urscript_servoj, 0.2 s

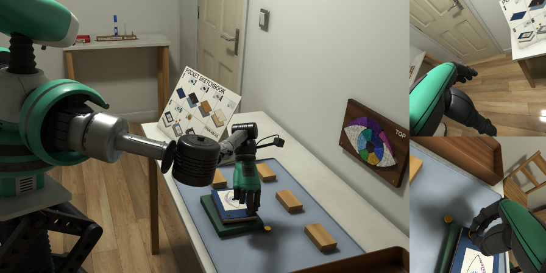R joints 82 64 -86 87 -112 112 -25, 449 -455 76, 1 0 -100, -68 -73 -1, 2, tips 14 40 122, 23 56 124, 6 58 124, -10 43 56, -22 42 51. L joints 7 75 50 113 83 -104 12, 383 458 386, 0 0 -100, -100 0 0, 96, tips 15 12 123, 21 -106 124, 4 -106 125, -13 -107 122, -28 -104 102. Torso joints 226. Base. Camera -329 -978 771, 66 60 -45, 69 -72 3
servoj([1.4275, 1.1132, -1.5065, 1.5142, -1.9509, 1.9507, -0.4334]) # right
rq_move(249) # right
set_thumb([0.014, 0.040, 0.122]) # right
set_index([0.023, 0.056, 0.124]) # right
set_middle([0.006, 0.058, 0.124]) # right
set_ring([-0.010, 0.043, 0.056]) # right
set_little([-0.022, 0.042, 0.051]) # right
servoj([0.1167, 1.3119, 0.8717, 1.9745, 1.4527, -1.8107, 0.2068]) # left
rq_move(0) # left
set_thumb([0.015, 0.012, 0.123]) # left
set_index([0.021, -0.106, 0.124]) # left
set_middle([0.004, -0.106, 0.125]) # left
set_ring([-0.013, -0.107, 0.122]) # left
set_little([-0.028, -0.104, 0.102]) # left
set_torso([0.226])
set_base([0.000, 0.000, 0.0000])

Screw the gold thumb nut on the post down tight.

servoj([1.3894, 1.0342, -1.4299, 1.2867, -1.7701, 2.0163, -0.1343]) # right
rq_move(255) # right
set_thumb([0.017, 0.054, 0.116]) # right
set_index([0.022, 0.051, 0.122]) # right
set_middle([0.006, 0.050, 0.121]) # right
set_ring([-0.011, 0.042, 0.056]) # right
set_little([-0.021, 0.042, 0.052]) # right
servoj([0.1172, 1.3155, 0.8701, 1.9748, 1.4550, -1.8096, 0.2100]) # left
